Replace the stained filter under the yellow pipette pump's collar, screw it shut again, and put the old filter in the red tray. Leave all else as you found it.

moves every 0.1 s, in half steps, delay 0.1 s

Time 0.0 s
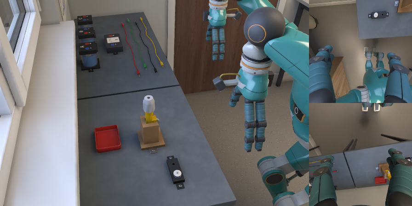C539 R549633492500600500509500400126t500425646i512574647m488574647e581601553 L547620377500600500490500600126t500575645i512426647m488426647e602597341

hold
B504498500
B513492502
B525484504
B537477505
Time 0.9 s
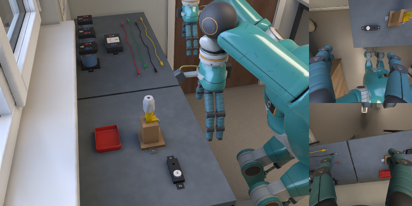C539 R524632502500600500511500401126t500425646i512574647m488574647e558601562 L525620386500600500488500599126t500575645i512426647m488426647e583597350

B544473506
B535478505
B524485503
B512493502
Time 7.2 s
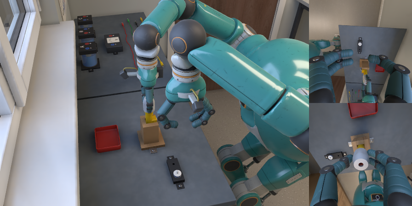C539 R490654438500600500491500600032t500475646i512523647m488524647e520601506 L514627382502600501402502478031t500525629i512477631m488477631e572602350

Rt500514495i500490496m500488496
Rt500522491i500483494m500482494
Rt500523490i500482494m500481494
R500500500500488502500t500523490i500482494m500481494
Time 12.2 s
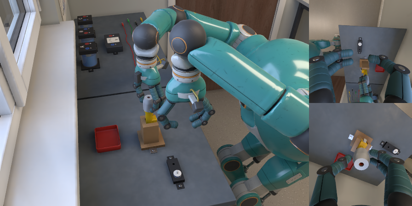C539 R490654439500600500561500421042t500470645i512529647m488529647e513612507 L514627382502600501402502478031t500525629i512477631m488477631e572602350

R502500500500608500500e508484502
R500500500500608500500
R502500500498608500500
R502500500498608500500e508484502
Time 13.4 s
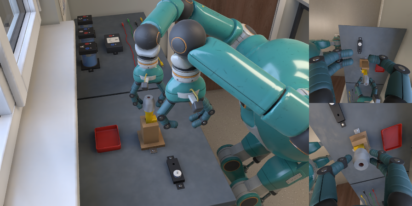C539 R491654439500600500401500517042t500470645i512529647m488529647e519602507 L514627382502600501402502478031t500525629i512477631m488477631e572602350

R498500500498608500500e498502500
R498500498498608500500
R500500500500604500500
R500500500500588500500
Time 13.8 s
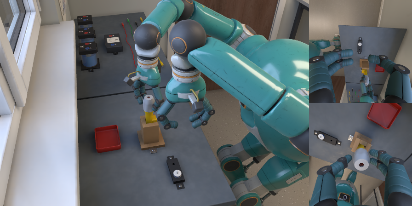C539 R491654438500600500444500583042t500470645i512529647m488529647e519602506 L514627382502600501402502478031t500525629i512477631m488477631e572602350

R498500500500566500500
R498500500500538500500
hold
hold
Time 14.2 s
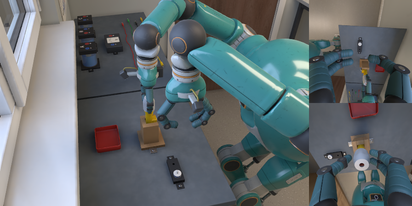C539 R490654438500600500490500600042t500470645i512529647m488529647e520601506 L514627382502600501402502478031t500525629i512477631m488477631e572602350

hold
R500500500500498500500t500505500i500494500m500495500
R500500500500496500500
Rt500505500i500494500m500495500
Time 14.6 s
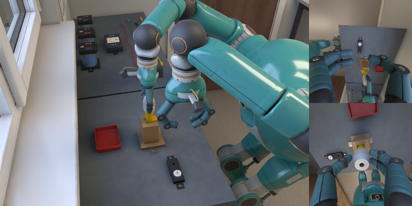C539 R490654438500600500490500600037t500473645i512527647m488527647e520601506 L514627382502600501402502478031t500525629i512477631m488477631e572602350

R500500500500494500500t500505500i500494500m500495500
R500500500500476500500t500499500i500494500m500499500
R502500500500454500500t500505499i500496499m500496499e498502504
R502500500500426500500t500513496i500491497m500490497
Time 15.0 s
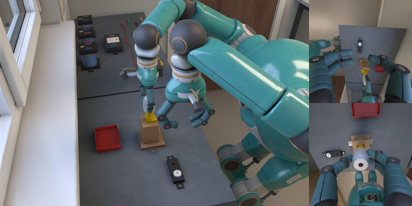C539 R490654438500600500482500598032t500475646i512523647m488525647e520601506 L514627382502600501402502478031t500525629i512477631m488477631e572602350

R502500500500404500500t500522492i500485494m500485495
R502500500500394500500t500522491i500484494m500484494e490514505
R502500502500392500500t500522491i500482494m500482494
R502500502500392500500
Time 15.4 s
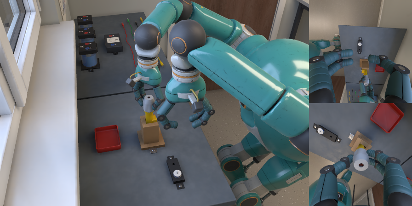C539 R491654438500600500420500560029t500477645i512522647m488523646e518604507 L514627382502600501402502478031t500525629i512477631m488477631e572602350

R500500502502392500500e492514504
R500500502502392500500i500483494
R500500502500390500500
R500500502500390498500e492514502
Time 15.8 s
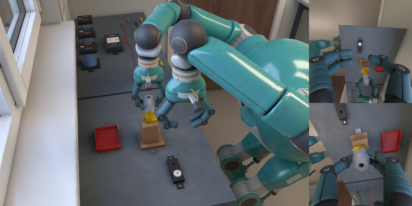C539 R491654439500600500401500484028t500477645i512522647m488523646e516607508 L514627382502600501402502478031t500525629i512477631m488477631e572602350

R500500502502392500500
R500500500500392500500
R498500502500392500500e492514498
R498500502500392500500
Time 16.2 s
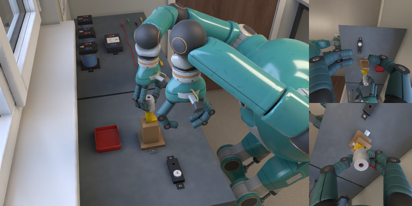C539 R491654439500600500435500424028t500477645i512522647m488523646e514610508 L514627382502600501402502478031t500525629i512477631m488477631e572602350

R498500500502390500500
R498500500502392500500e496512496
R498500500500392500500
R498500500500392500500e496510498
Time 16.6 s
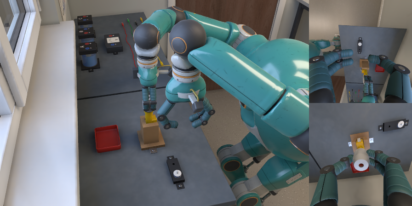C539 R490653439500600500519500402028t500477645i512522647m488523646e513613507 L514627382502600501402502478031t500525629i512477631m488477631e572602350

R498500500500390500500
R498500498500392500500e498508496
R500500498502392500500
R500500498502392500500
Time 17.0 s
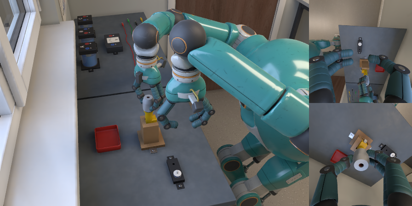C539 R490653439500600500584500445028t500477645i512522647m488523646e512616507 L514627382502600501402502478031t500525629i512477631m488477631e572602350

R500500498500392500500e498506498
R500500498500392500500
R500500498500394500500e502498500
R500500498500412500500e504490500
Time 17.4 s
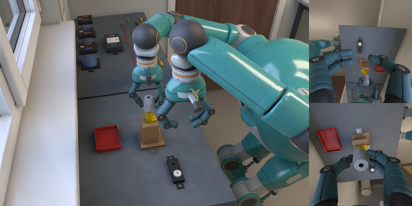C539 R490653439500600500598500522028t500477645i512522647m488523646e511617506 L514627382502600501402502478031t500525629i512477631m488477631e572602350

R500500498500434500500
R500500498500462500500
hold
hold
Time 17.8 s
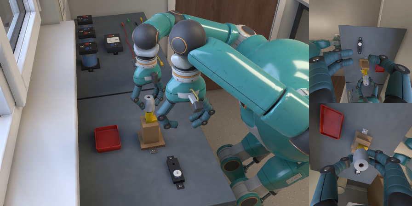C539 R490653439500600500581500559028t500477645i512522647m488523646e512617506 L514627382502600501402502478031t500525629i512477631m488477631e572602350

hold
Rt500511497i500491498m500491498
R500500500500502500500t500501500i500499500m500499500
R500500500500504500500t500499500i500501500m500501500
R500502500500508500500t500498500i500503500m500503500
R500502500500524500500t500497500i500504500m500503500
